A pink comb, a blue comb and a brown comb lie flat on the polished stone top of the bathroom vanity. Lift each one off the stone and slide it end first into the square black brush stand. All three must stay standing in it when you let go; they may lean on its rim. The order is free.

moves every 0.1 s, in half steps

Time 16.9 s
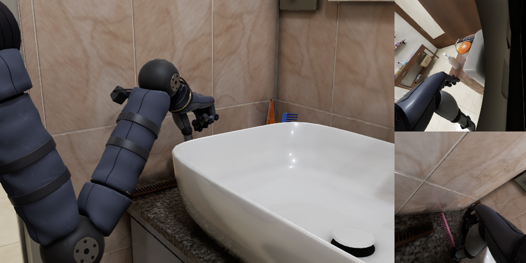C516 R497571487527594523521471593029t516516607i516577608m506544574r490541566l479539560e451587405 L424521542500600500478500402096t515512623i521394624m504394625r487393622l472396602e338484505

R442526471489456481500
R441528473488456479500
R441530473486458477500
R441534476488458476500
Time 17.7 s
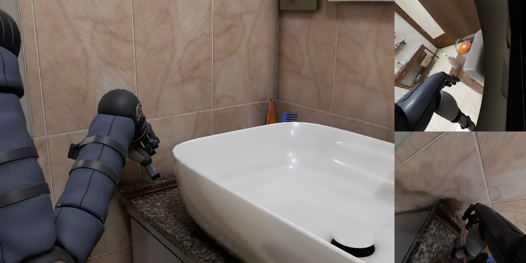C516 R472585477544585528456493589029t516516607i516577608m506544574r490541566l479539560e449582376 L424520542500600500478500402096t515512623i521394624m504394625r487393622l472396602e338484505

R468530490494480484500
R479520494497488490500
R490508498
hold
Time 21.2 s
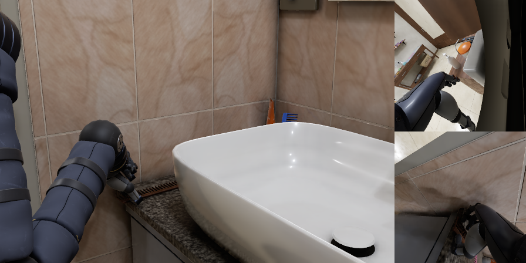C516 R463597475548582531445500583019t517523607i517569607m506544568r490541560l479540555e442580367 L424520542500600500478500402096t515512623i521394624m504394625r487393622l472396602e338484505

R482498476t500501499i500498500r500501498
R487500485499502498500r500501500
R495500494m500500501l500500501
Rt500502499i500497499r500500501
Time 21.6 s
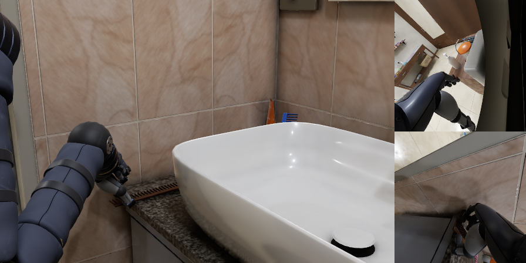C516 R461597471549582531446500584019t517523606i517569608m506544566r490542559l478541554e439578364 L423520542500600500478500402096t515512623i521394624m504394625r487393622l472396602e338484505

hold
hold
Rt500501500i500498500
R501500502t500499500i500499500
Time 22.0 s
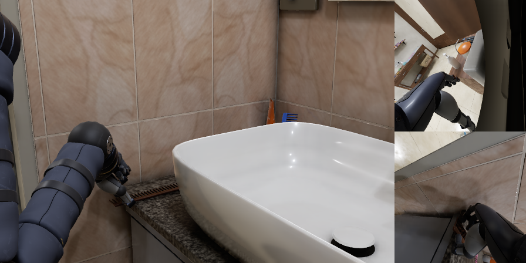C516 R461597471548582530446501584018t517523606i517570608m506544567r490541560l478541554e439578364 L424520542500600500478500402096t515512623i521394624m504394625r487393622l472396602e338484505

R501502502t500498500i500502500
R500504500t500497500i500503500
R499506498t499496500i499505500e489502499
R499508498t499496500i499505500m500500502r500500502l500500501
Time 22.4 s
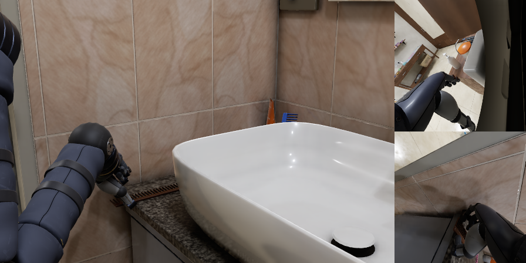C516 R461598471548582530446501584023t517520606i517572608m506544567r490541560l478541554e438579364 L424520542500600500478500402096t515512623i521394624m504394625r487393622l472396602e338484505

Rm500500504l501498503
Ri500502500m500500505
Rm500500504r500500502l501499503
Rm500500503r500500502l500500502
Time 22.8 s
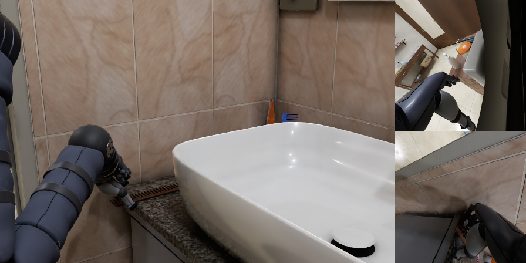C516 R461599471549582530446501584028t516518606i516576608m506544573r490541563l479539558e438579364 L424520542500600500478500402096t515512623i521394624m504394625r487393622l472396602e338484505

Rt501504500i501496500r500499504l500500502
R500502500t501505500i501495500
Ri500495500
Ri500495500
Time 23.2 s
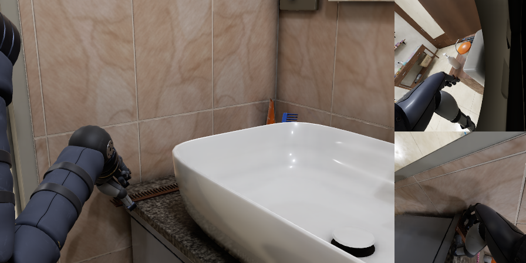C516 R461599471549582530446501584021t517522607i517571608m506544574r490540566l479539559e437579364 L424520542500600500478500402096t515512623i521394624m504394625r487393622l472396602e338484505

Ri500495500
Ri501497499r500500499
Rt500504498i501495497m500500497r500500497l500500498
Rt500508497i501493496l501500497
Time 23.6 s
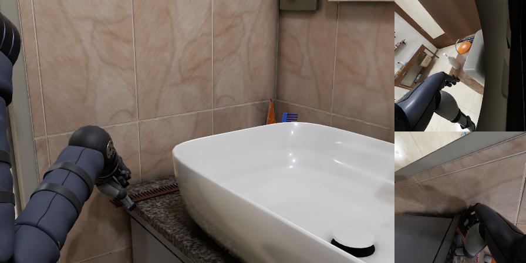C516 R461599471548582530446501584019t517522606i517569607m506544572r490540564l479539558e437579363 L424520542500600500478500402096t515512623i521394624m504394625r487393622l472396602e338484505

Rm500500497r500500497
Rt500509498i501490497m500500497r500500497l501501497
Ri502490497m500500497r500500497
Rm500500497r500500497l500500498
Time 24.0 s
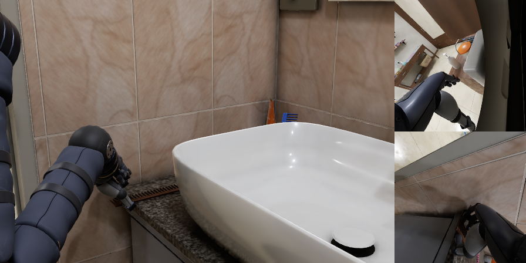C516 R461599471548582530446501584018t517523606i517569608m506544569r490540561l479540555e437579363 L424520542500600500478500402096t515512623i521394624m504394625r487393622l472396602e338484505

R500492500m500500497r500500497l500500498
R499484498
R500476500m500500497r500501498l500501498
R501472502501500502500
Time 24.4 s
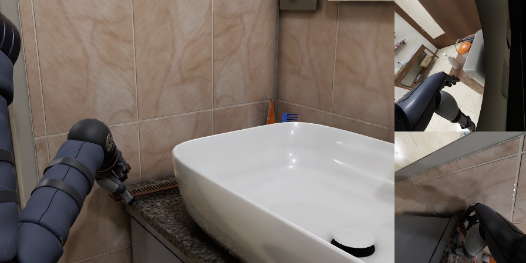C516 R461595471548582531446500584018t517523606i518569608m506544565r491541558l479540552e439579364 L424520542500600500478500402096t515512623i521394624m504394625r487393622l472396602e338484505

R511464507504504507500
R523456515506510513500m500501498r499501499l500501499
R542450525511518522500
R556446536517524530500
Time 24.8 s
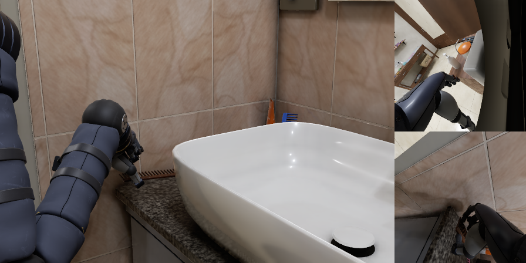C516 R467585475540586532455488589019t517524606i518569608m506545563r490542557l478541551e444581370 L424520542500600500478500402096t515512623i521394624m504394625r487393622l472396602e338484505

R564440543519528536500r500501499e525522570
R567436546519530536500e525522583
R568436547521532535500
R569436549520534533500
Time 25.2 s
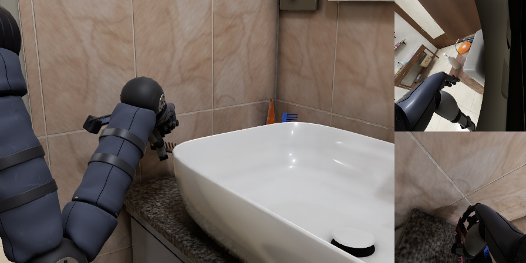C516 R482572485525589538483465592019t517524606i518569608m506545563r490542556l478541551e450585387 L424521542500600500478500402096t515512623i521394624m504394625r487393622l472396602e338484505

R568436550520536533500
R565438550518538531500
R562440550518540531500
R562442550519540529500e510494596
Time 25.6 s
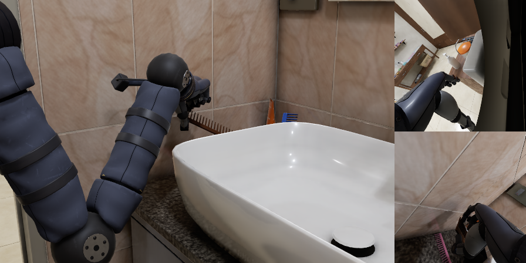C516 R496558497514588545519453586019t517524606i518569608m506545563r490542556l478541551e456585406 L424520542500600500478500402096t515512623i521394624m504394625r487393622l472396602e338484505

R561444548517540527500
R563446547517542527500
R563450544516544526500
R563454541516544526500
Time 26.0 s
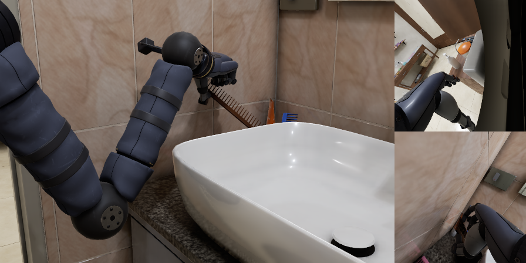C516 R510547507512585552554451568019t517524606i518569608m506545563r490542556l478541551e458581426 L424520542500600500478500402096t515512623i521394624m504394625r487393622l472396602e339484505

R562460537515544527500
R564464533513544525500
R566470529512544524500
R568476522511544525500
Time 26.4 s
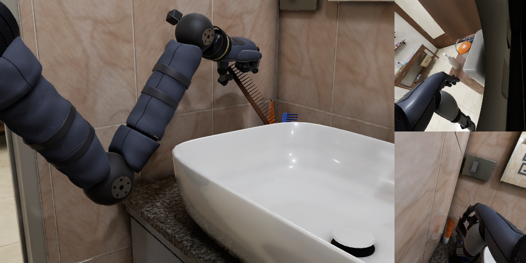C516 R524539514512581557581459541019t517524606i518569608m506545563r490542556l478541551e459574443 L424520542500600500478500402096t515512623i521394624m504394625r487393622l472396602e339484505

R568482516509544526500
R567488512509546526500
R566494507508546525500
R564498504506546526500
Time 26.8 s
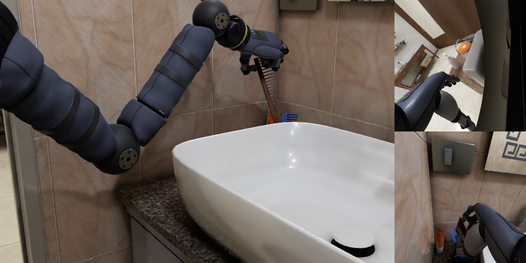C516 R539537516515580558597476509019t517524606i518569608m506545563r490542556l478541551e460564455 L424521542500600500478500402096t515512623i521394624m504394625r487393622l472396602e339484505

R561504501503546526500
R556510498499546524500
R541512497497542521500
R529512497495536519500
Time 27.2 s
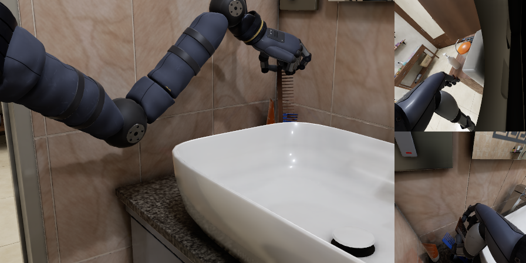C516 R550539515518583553597494477019t517524606i518569608m506545563r490542556l478541551e463554463 L424521542500600500478500402096t515512623i521394624m504394625r487393622l472396602e338484505

R514514498493528516500t501508498i501489496r500501499
R504510499493520511500
R502506499497512505500
R500502500498504501500
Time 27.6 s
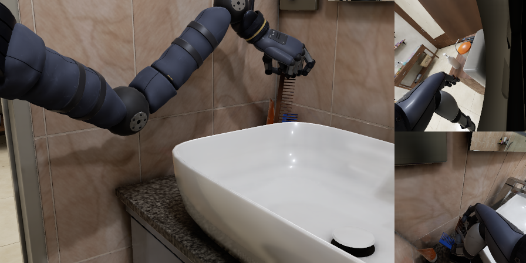C516 R551541515518586548593500464019t517523607i517569608m506545563r490543556l478541551e464549466 L424521542500600500478500402096t515512623i521394624m504394625r487393622l472396602e338484505

hold
hold
R502516509504500499500
R506532516506500498500
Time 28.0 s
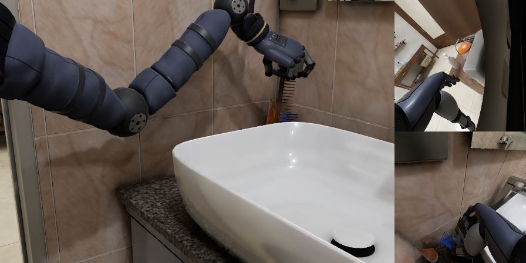C516 R551543516519585549593500464019t517523607i517569608m506545563r490543556l478541551e464549466 L424520542500600500478500402096t515512623i521394624m504394625r487393622l472396602e339484505

R506548516
R504556507500498500500
R501558502496498501500
R499556498494500502500
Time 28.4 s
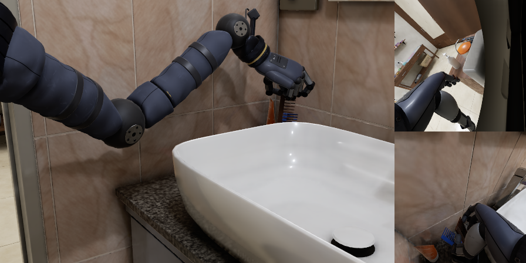C516 R552555518518586548594500465019t517523607i517569608m506545563r490543556l478541551e462554463 L424520542500600500478500402096t515512623i521394624m504394625r487393622l472396602e339484505

R497546497494502502500
R499532496494500502500
R500516497
hold
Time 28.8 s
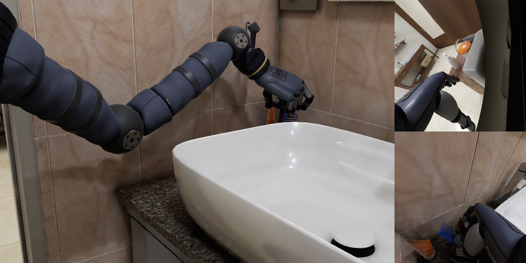C516 R552561517517588545594500465019t517523607i517569608m506545563r490543556l478541551e461556462 L424520542500600500478500402096t515512623i521394624m504394625r487393622l472396602e339484505

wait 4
R499498498
hold
hold
hold
Rt500504499i501494498
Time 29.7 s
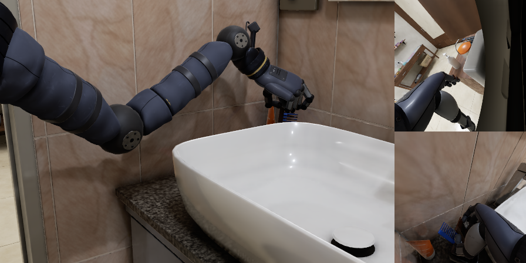C516 R552561517517588545594500465019t517523607i517569608m506545563r490543556l478541551e461556462 L424521542500600500478500402096t515512623i521394624m504394625r487393622l472396602e339484505

R500502500t499500500i500499500
Rt500498500i500501500
Rt500497500i500503500
Rt500496500i500504499
